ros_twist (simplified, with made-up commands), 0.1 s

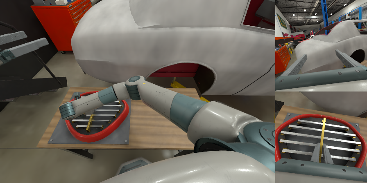R 576 171 75, 48 -16 -86, -31 -95 0, 12. L 672 255 546, 73 -68 -7, -68 -73 -1, 128. Base. Camera 126 -21 733, 61 -19 -77, -30 -95 0

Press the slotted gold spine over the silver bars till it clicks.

right_twist: {linear: {x: 0.008, y: 0.005, z: -0.028}, angular: {x: 0.00, y: 0.00, z: 0.00}}
right_gripper: {position: 0.000}
left_twist: {linear: {x: 0.000, y: 0.000, z: 0.000}, angular: {x: 0.00, y: 0.00, z: 0.00}}
left_gripper: {position: 0.128}
cmd_vel: {linear: {x: 0.000, y: 0.000}, angular: {z: 0.00}}
